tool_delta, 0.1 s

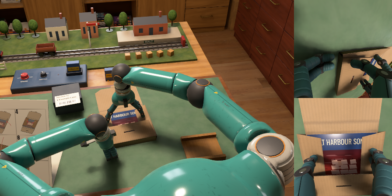R -93 890 932, 0 100 9, 96 -2 28, 126, tips 0 -74 146, 12 74 147, -12 74 147. L -143 903 789, 8 90 44, -31 -40 86, 34, tips 0 25 128, 12 -26 130, -12 -26 130. Base. Camera 920, 0 65 76, 100 0 0

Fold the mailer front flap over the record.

R500500503500500500500t500501500i500500500m500498500 L501506507506500500503t500503503i500500500m500501500 B500500500
